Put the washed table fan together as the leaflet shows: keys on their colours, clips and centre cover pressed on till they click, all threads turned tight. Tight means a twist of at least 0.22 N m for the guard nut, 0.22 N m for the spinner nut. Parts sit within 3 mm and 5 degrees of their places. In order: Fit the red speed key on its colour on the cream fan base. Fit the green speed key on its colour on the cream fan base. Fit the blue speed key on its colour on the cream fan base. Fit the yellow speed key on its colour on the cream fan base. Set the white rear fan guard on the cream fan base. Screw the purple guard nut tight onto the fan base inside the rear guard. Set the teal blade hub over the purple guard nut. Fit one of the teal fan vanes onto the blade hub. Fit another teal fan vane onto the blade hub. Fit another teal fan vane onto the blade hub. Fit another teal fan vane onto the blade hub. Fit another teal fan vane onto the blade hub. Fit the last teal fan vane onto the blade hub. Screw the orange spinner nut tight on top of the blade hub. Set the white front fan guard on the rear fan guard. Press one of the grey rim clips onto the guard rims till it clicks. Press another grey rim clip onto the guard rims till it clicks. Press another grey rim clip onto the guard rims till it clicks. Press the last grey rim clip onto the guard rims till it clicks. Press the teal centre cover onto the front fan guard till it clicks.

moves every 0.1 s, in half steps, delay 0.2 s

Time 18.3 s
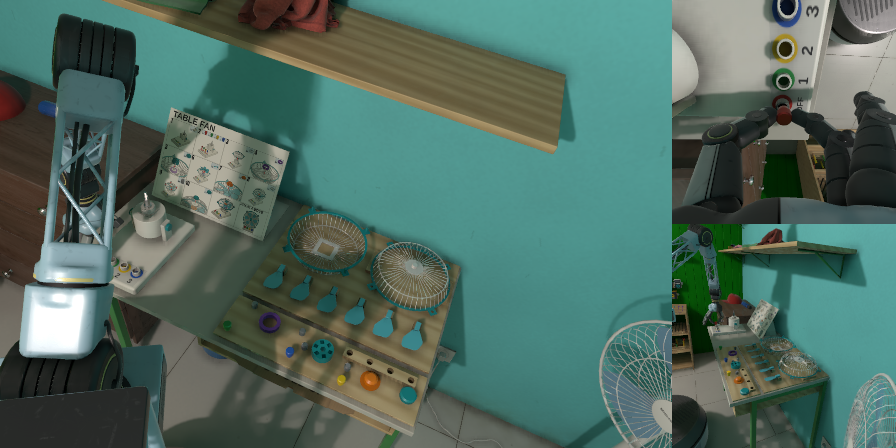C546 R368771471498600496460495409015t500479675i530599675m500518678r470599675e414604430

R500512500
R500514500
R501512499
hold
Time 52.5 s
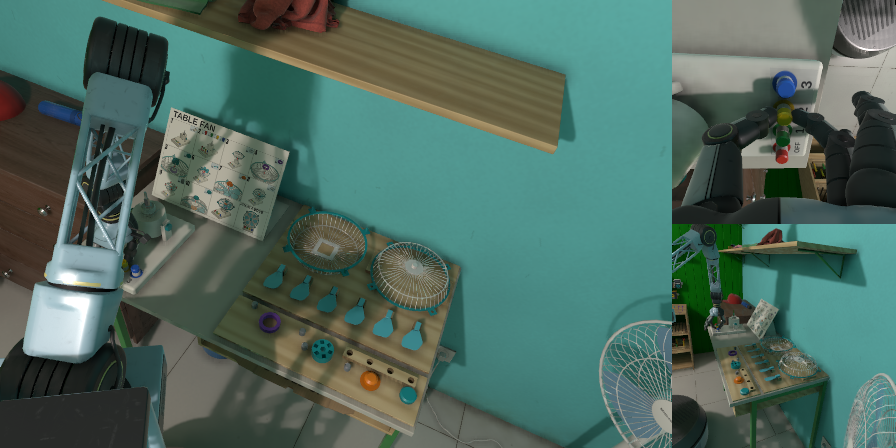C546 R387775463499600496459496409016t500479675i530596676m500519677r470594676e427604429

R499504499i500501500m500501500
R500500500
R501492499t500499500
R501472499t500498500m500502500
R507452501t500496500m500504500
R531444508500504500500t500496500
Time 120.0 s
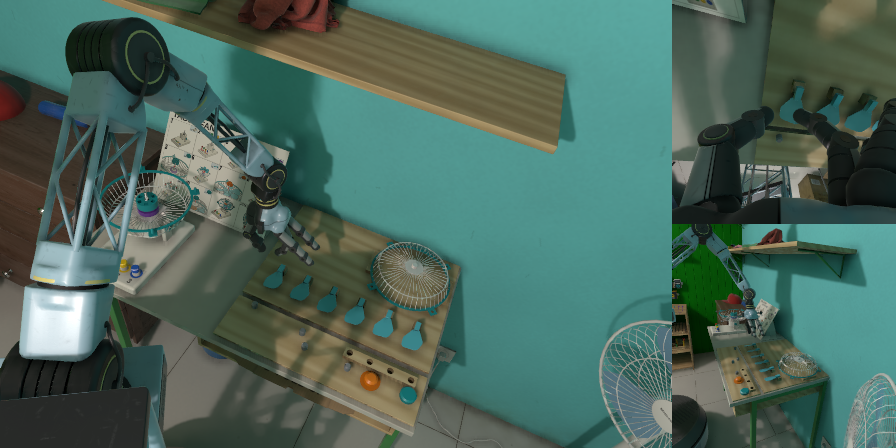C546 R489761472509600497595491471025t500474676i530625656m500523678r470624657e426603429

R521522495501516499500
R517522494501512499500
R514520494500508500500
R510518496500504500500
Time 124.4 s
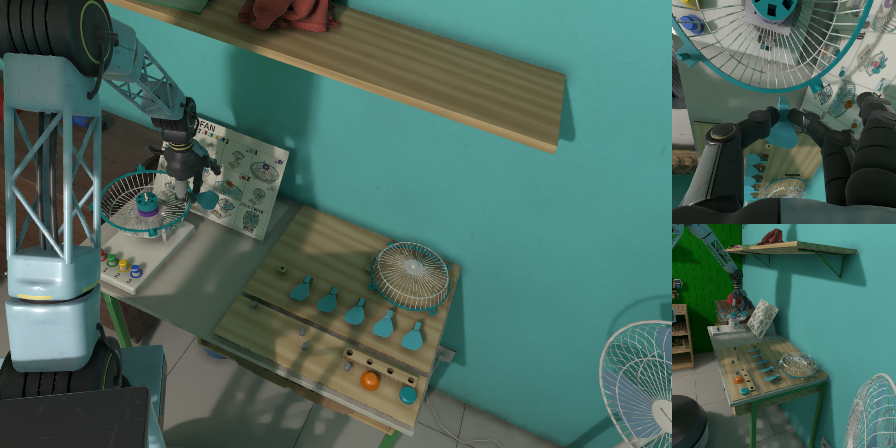C546 R427731496505599512508488599008t500482675i530599674m500514678r470596676e414581405

R430492529501428501500
R435502524501434501500
R447508521501442501500
R455514518501450501500
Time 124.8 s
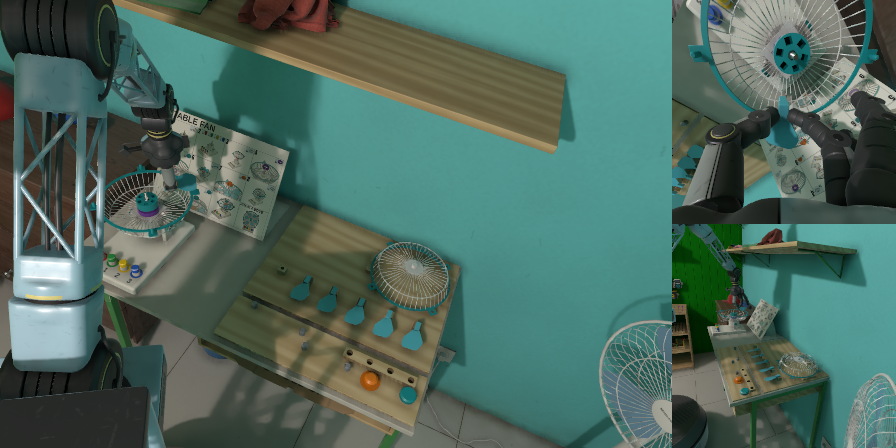C546 R410729502498599513453487587008t500482675i530595676m500514678r470595676e418582407

R466516515501466501500
R476518507501482501500
R487516502
R496508501
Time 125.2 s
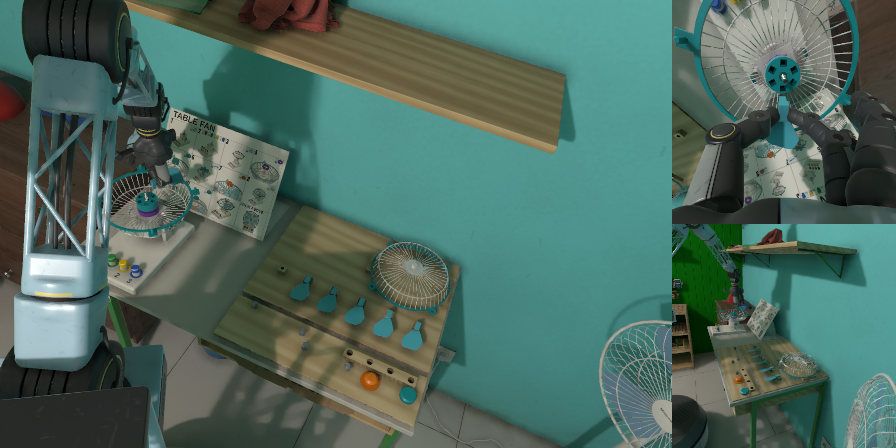C546 R404732504495599513435487575008t500482675i530595676m500514678r470595676e420585411

hold
hold
hold
R503512500
R503526500500498500500
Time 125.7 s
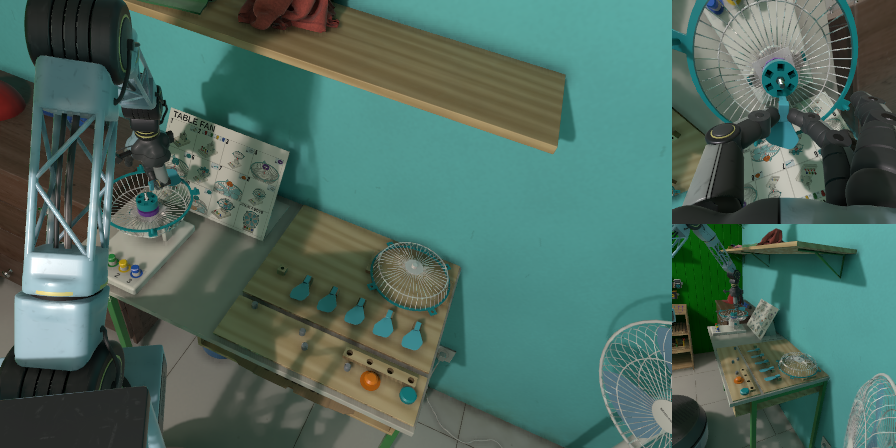C546 R404733504495599513435486575008t500482675i530595676m500514678r470595676e420585411

R501532499
R500528500
R500520497
R500514500
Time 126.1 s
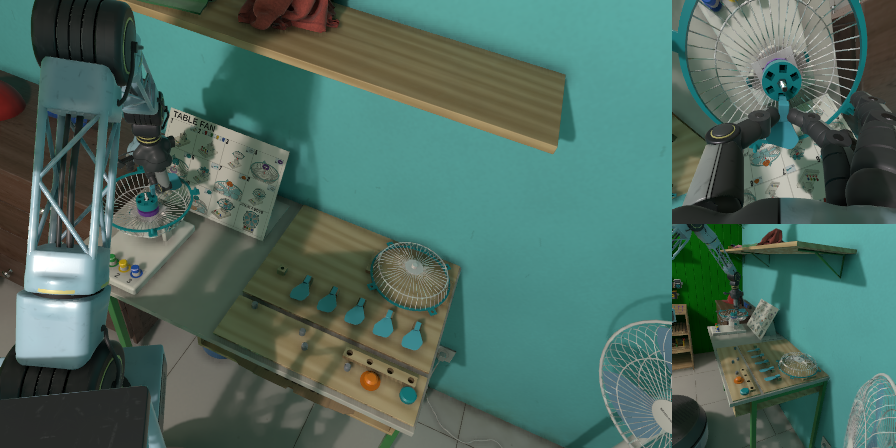C546 R404738504494599513435486575008t500482675i530595676m500514678r470595676e421588414

R500508500
hold
hold
hold
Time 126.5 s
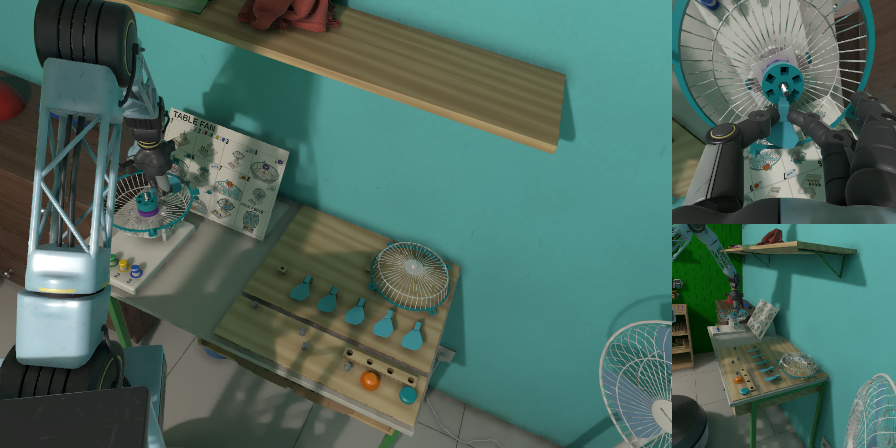C546 R404740504494599513435486575008t500482675i530595676m500514678r470595676e420589415

R501506499500502500500
R501512499500506500500
R501514499500508500500
R501510499500506500500t500512495m500482492
Rt500504499m500494498
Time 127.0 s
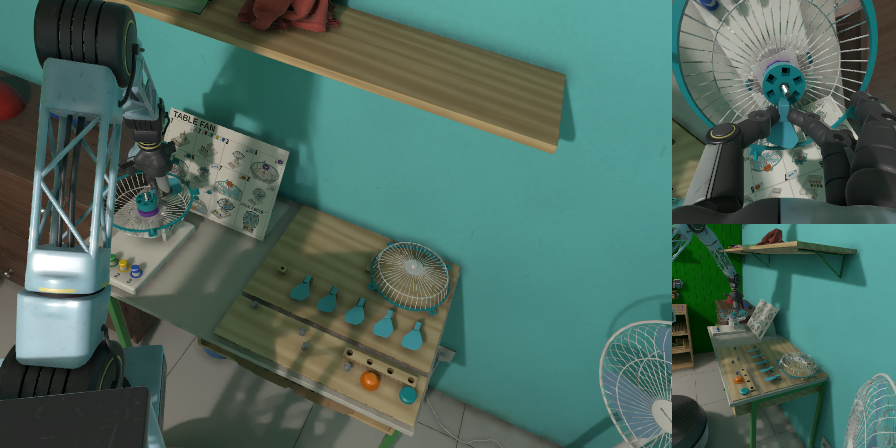C546 R404741504495599513437486576008t500482675i530595676m500514678r470595676e420589416

R500502500t500499500m500501500
hold
Rt500499500
Rt500499500m500500499
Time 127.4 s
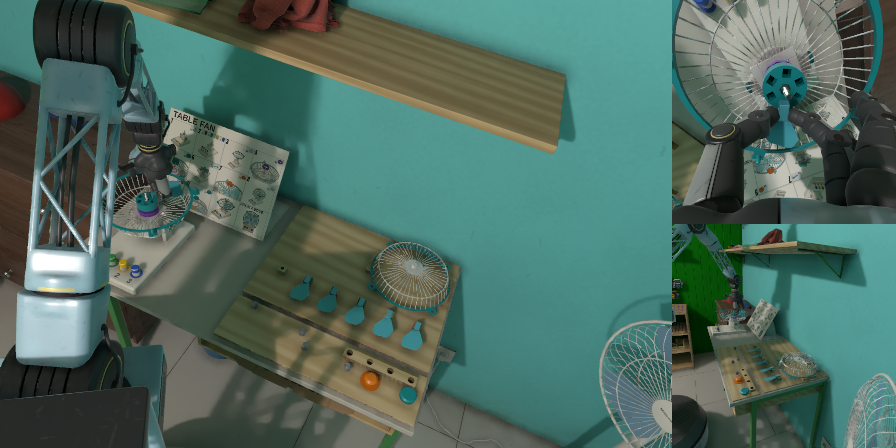C546 R404743504495599513438486577011t500481676i530595676m500516678r470595676e419590416

Rt500497500m500502500
Rt500497499m500503499
Rm500502500
Rt500499500i500513493m500502500r500513493
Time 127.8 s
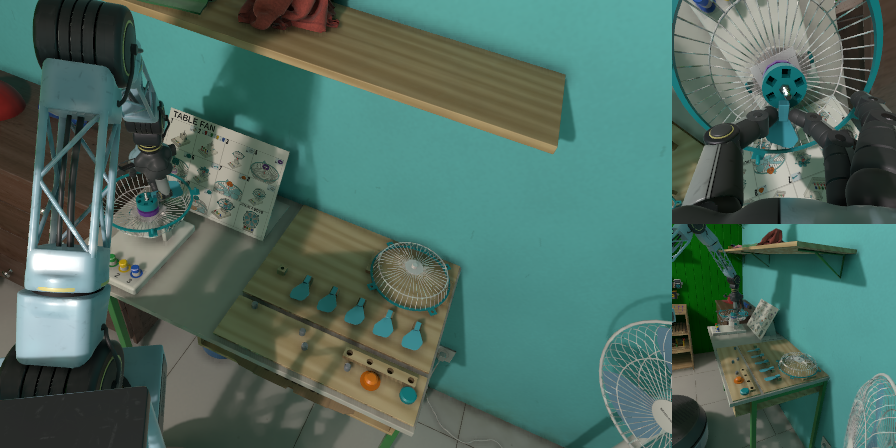C546 R404743504495599514438486577015t500479676i530595676m500517678r470595676e419590416

R500496500t500498500i500520489m500503500r500517491
R501476499t500497500m500505500r500521487
R506454497500504500500t500497500i500514490r500517488
R530444487500516500500i500512491
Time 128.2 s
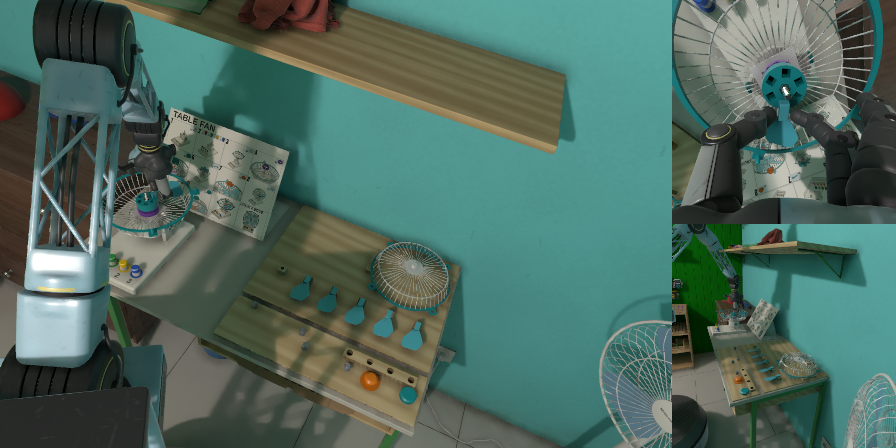C546 R404742504495599514438486577019t500477675i530609668m500520678r470608669e420589416

R559450477499528499500r500507495
R593468465497542500500i500506495r500504497
R611484457499552501500r500503498
R624504453499560501500
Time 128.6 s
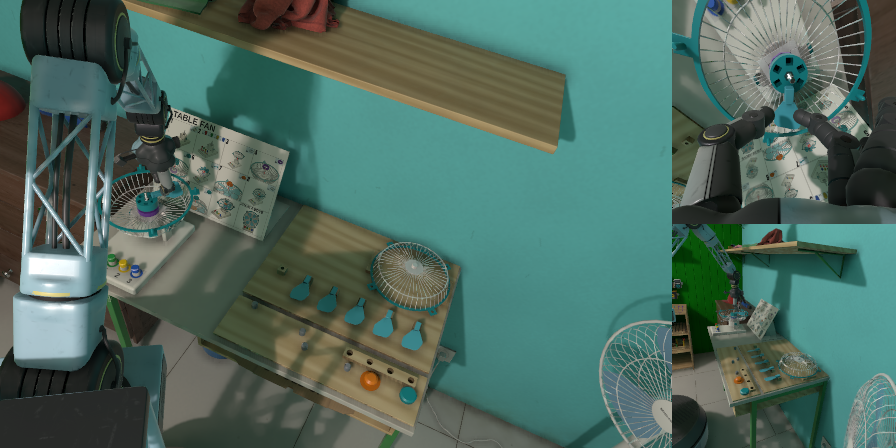C546 R415731500498599514453487587025t500475675i530624658m500523678r470623658e421582408

R625520452497566500500
R622532452497574500500
R621538453497578500500
R621540453500582500500
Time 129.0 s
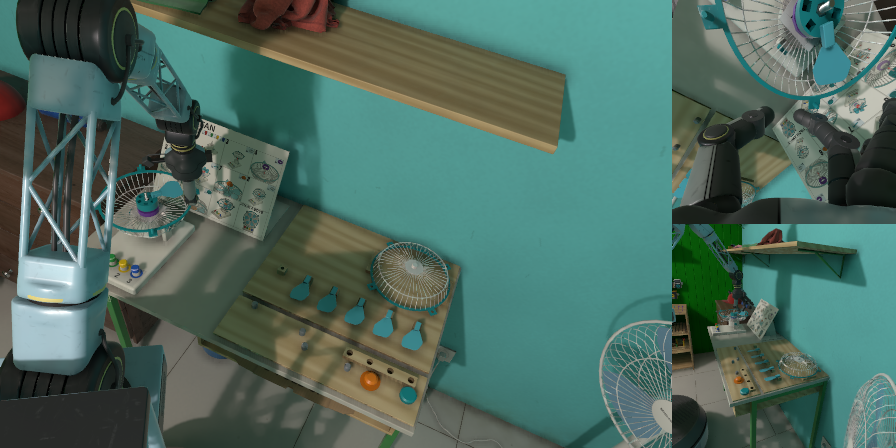C546 R437733492502599513490487599025t500475675i530624657m500523678r470625657e424580405

R621544456500584500500
R618548456500586500500
R618550456499586501500
R618550456499586501500
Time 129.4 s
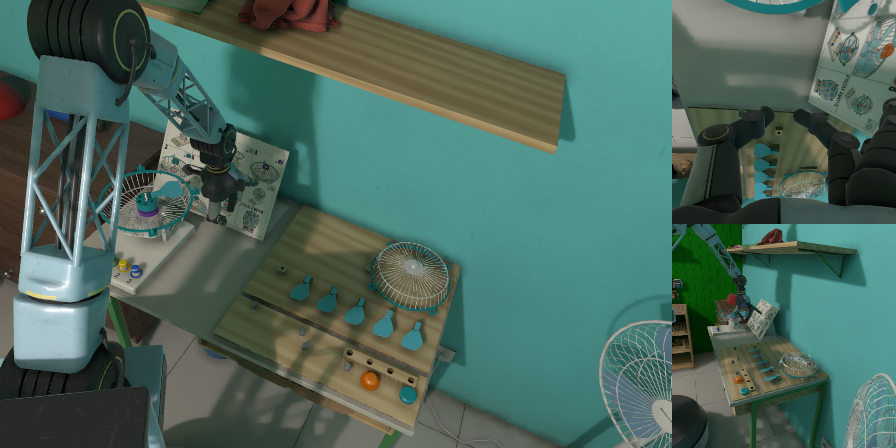C546 R461742482508599510546488588025t500475675i530624657m500523678r470625657e427584410

R618550456500586500500
R611548457500584500500
R606546460500580500500
R597540463501576499500
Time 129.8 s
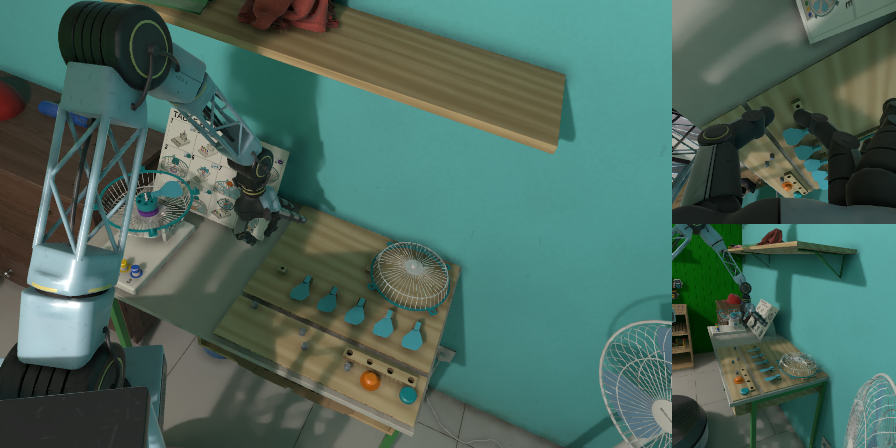C546 R488753472510599503592490538025t500475675i530624657m500523678r470625657e432593419

R587538468501572499500
R575534472501566499500
R565532476501560499500
R552530481501550499500e513542530
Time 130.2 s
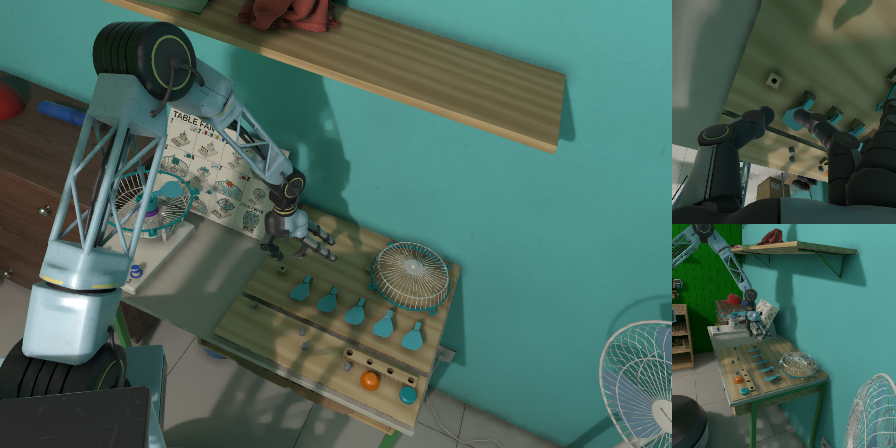C546 R504760466510599498599490493025t500475675i530624657m500523678r470625657e438602426

R541528484501542499500e512538525
R528526488500526500500e512530520
R518522493500512500500
hold
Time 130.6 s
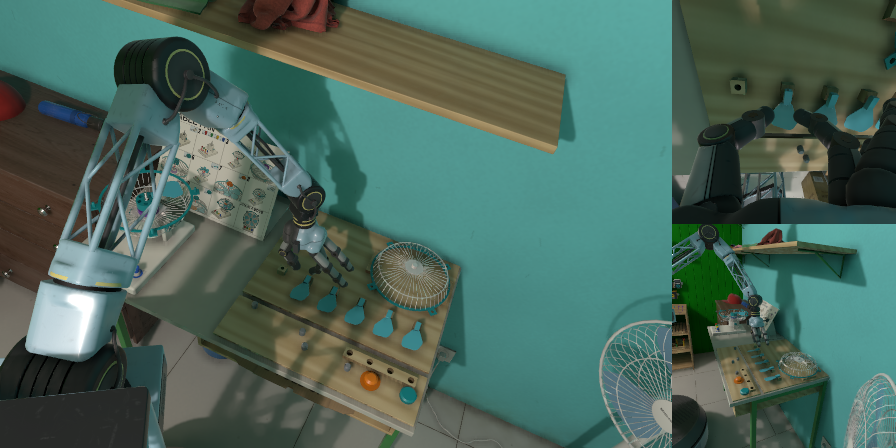C546 R514766462509599495591490460025t500475675i530624657m500523678r470625657e441610432

R500504500
hold
hold
hold
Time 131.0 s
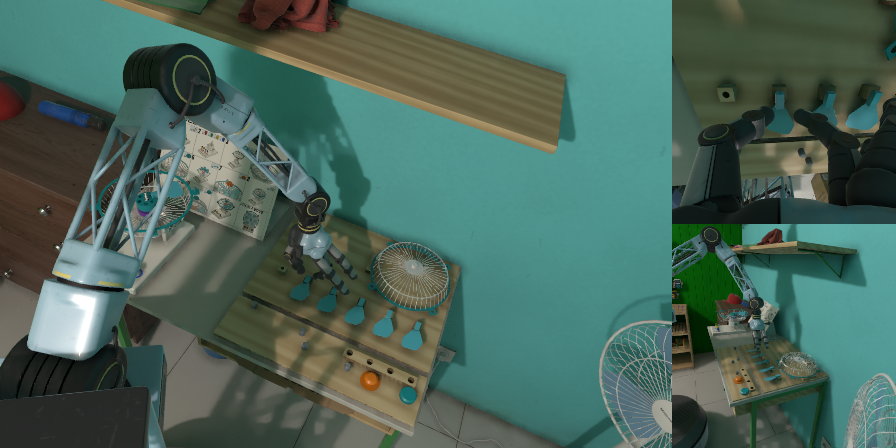C546 R516768462509599495590490458025t500475675i530624657m500523678r470625657e442611432

R500512500
R499526499
R499534499
R500532500
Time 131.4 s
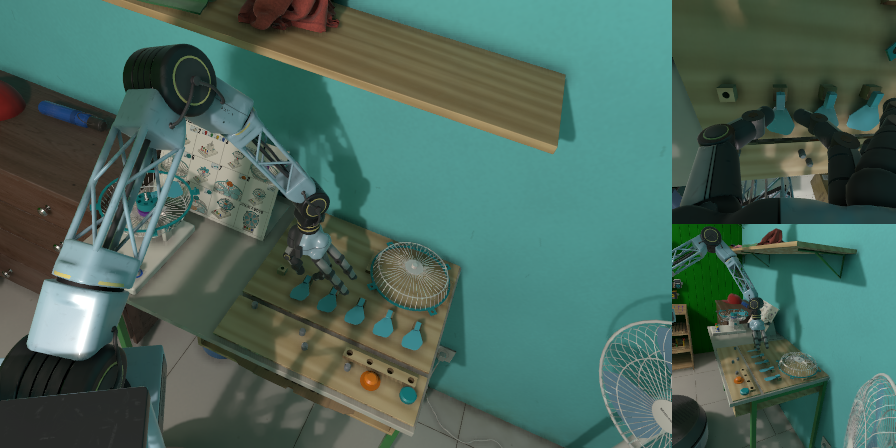C546 R515771462509599495590490458025t500475675i530624657m500523678r470625657e443613433

R501524501503498500500
R500520500t500501500m500499500
R500512500t500504500m500496500
R500506500
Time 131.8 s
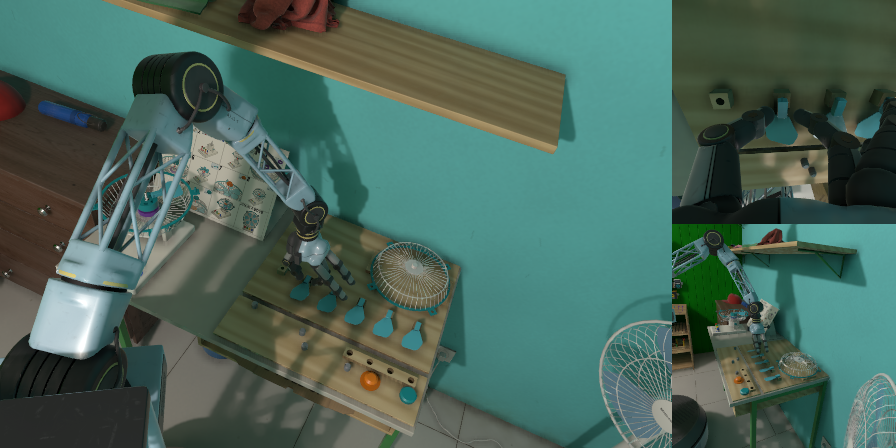C546 R515776462509600496590490459025t500475675i530624657m500523678r470625657e446616434

R499504501t500504500m500496500
Rt500504500m500496500
Rt500504500m500496500
Rt500499500m500496500
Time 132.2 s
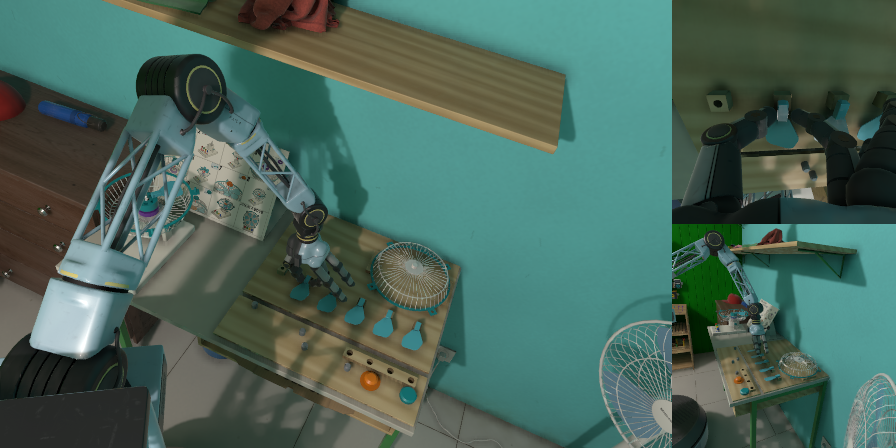C546 R515778462509600496590490459016t500479675i530624657m500519678r470625657e446616435

Rm500496500
Rm500499500
Rt500506499i500498502m500494498r500499501
R500490500t500507498i500495505m500493497r500496503
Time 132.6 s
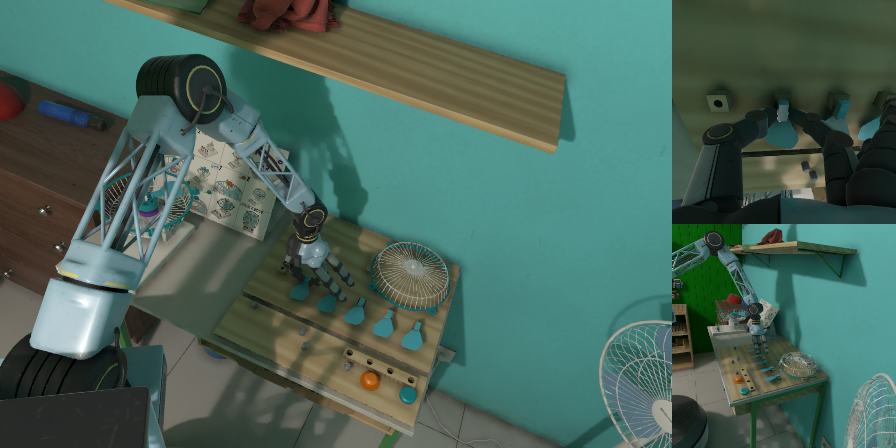C546 R515778462509600496590490459013t500478675i530624657m500515678r470625657e446616435

R500472500t500507498i500493506m500492496r500493506
R490450502500498500500t500507498i500492506m500490496r500492506
R473438507499490499500i500492506m500490496r500492506
R447432518497482500500t500507498i500492506m500490496r500492506
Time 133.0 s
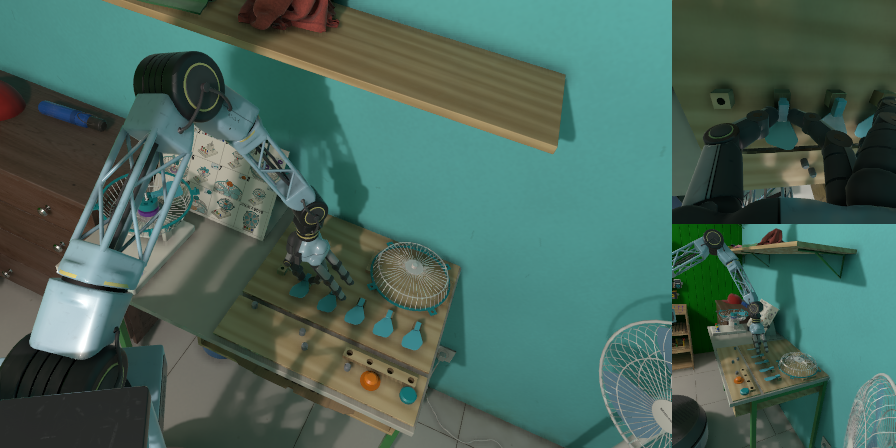C546 R514771462509600497591490459009t500481675i530616664m500514677r470617663e444613433

R418432527497472500500t500508497i500492505m500488495r500492505
R400434531497466500500t500509497i500492505m500486495r500492505
R389436534497462500500t500510496i500492505m500485494r500492505
R385438536497458500500i500492505m500484494r500492505
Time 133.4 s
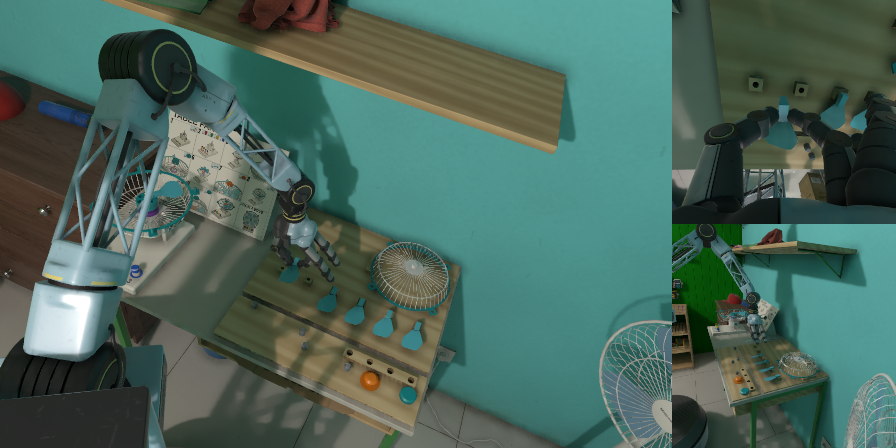C546 R500759466510599497596490476009t500481675i530608670m500514677r470608669e431602427

R383440537497454500500t500512496m500483493r500492504
R382442536497452500500t500512495i500497501m500482492r500495502
R380446537497448500500t500513495m500481491r500497501
R379450538499448499500t500514495i500499500m500480491
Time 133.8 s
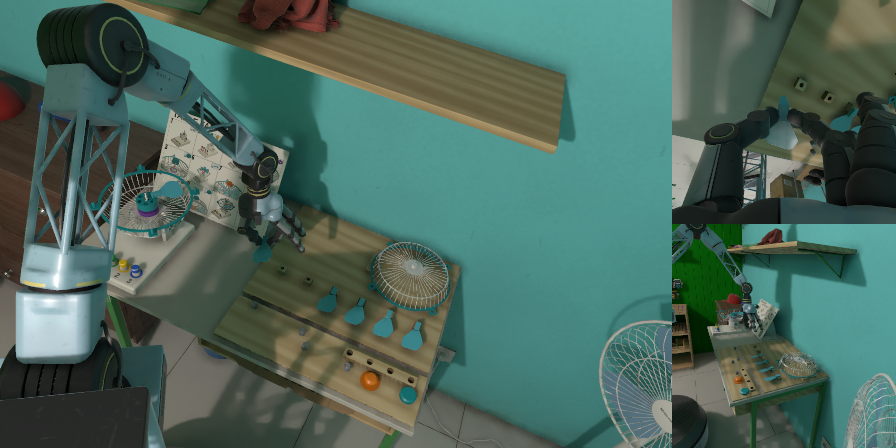C546 R477747474511599499599489507008t500482675i530600674m500514677r470599674e416592418

R376454538499446499500t500514494i500497501m500479490r500498501
R373462539499446499500t500515494m500478490
R373466539497446500500i500496502r500497502
R377472537497448500500
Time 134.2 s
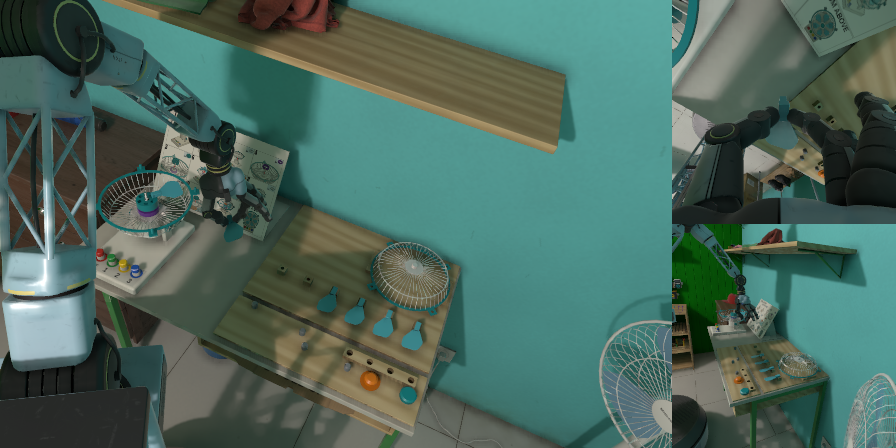C546 R452737481513599503589488543008t500482675i530598675m500514677r470598675e405585410

R382478538499450499500
R392484534500452500500
R400486531500454500500
R414488528500456500500
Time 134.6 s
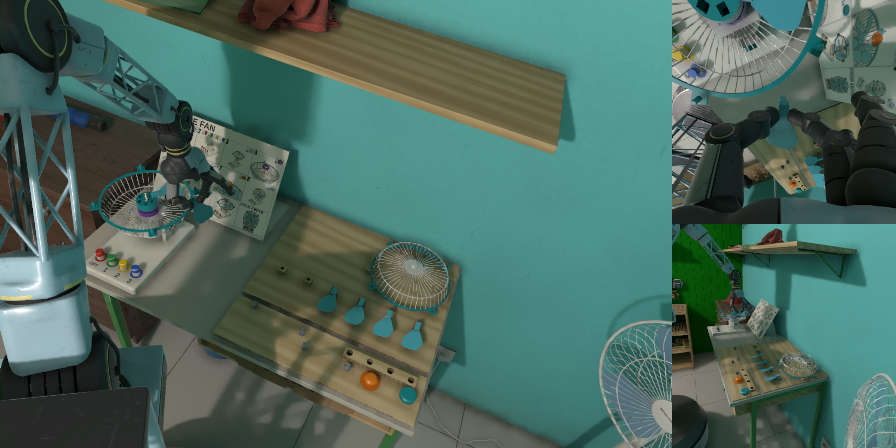C546 R428733489512599506568487572008t500482675i530595676m500514677r470596676e398583405

R423490525500460500500
R434496519500466500500
R445500516500470500500
R459506513500478500500
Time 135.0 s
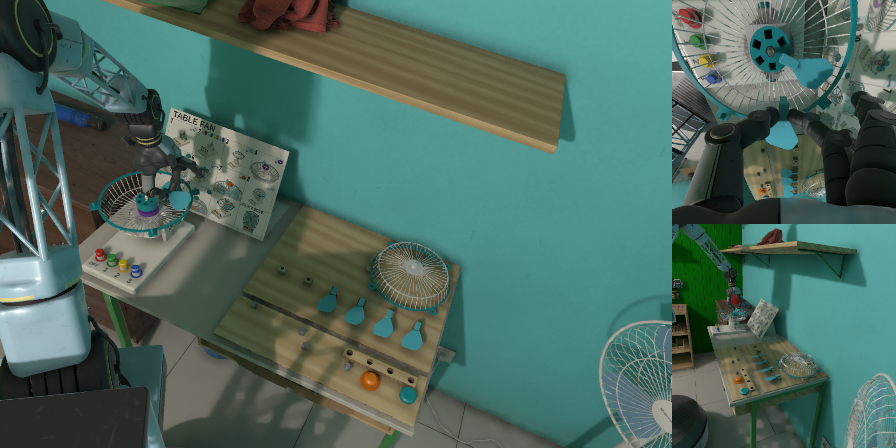C546 R412731494511599509545487588008t500482675i530595676m500514677r470596676e395583404

R472512509
R486514503
R494508500501500501500
hold
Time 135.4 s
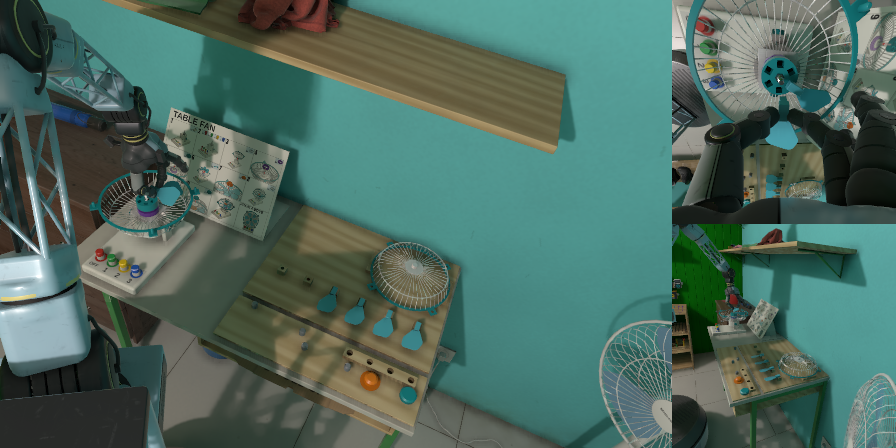C546 R405733496510599510536487592008t500482675i530595676m500514677r470596676e393584406

hold
hold
R499512499
R499524496
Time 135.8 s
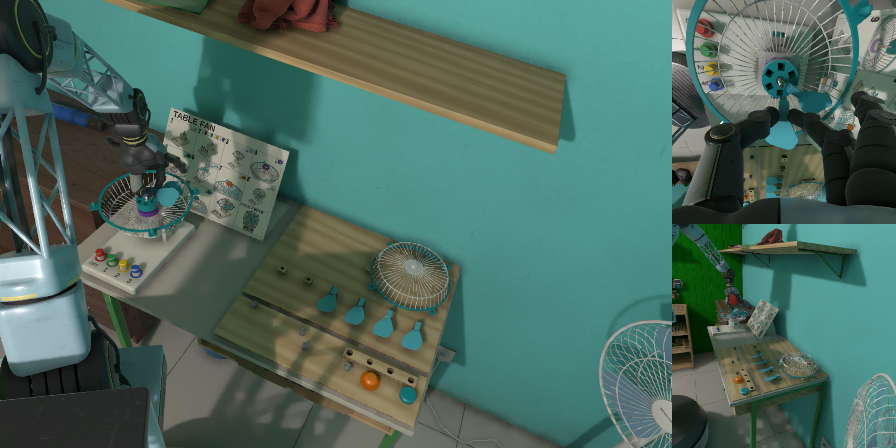C546 R405733496510599510536487592008t500482675i530595676m500514677r470596676e393584406

R499532496501502499500
R499526499
R500520500
R500514500
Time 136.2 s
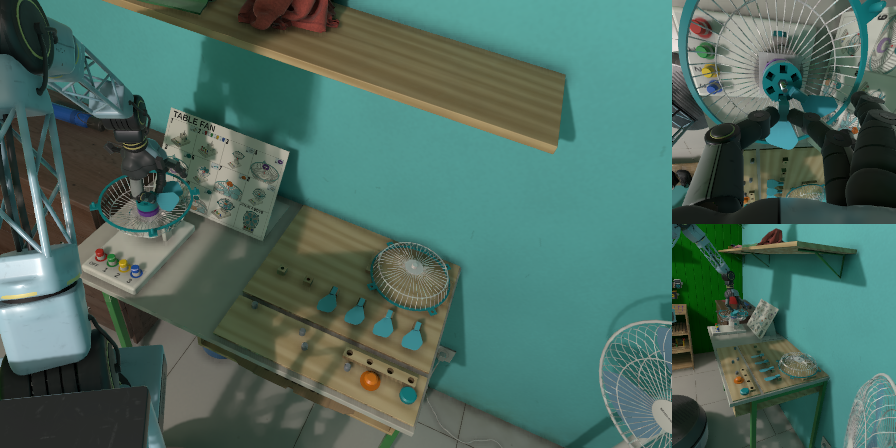C546 R405738496510599511537486592008t500482675i530595676m500514677r470596676e392586408

hold
hold
hold
hold
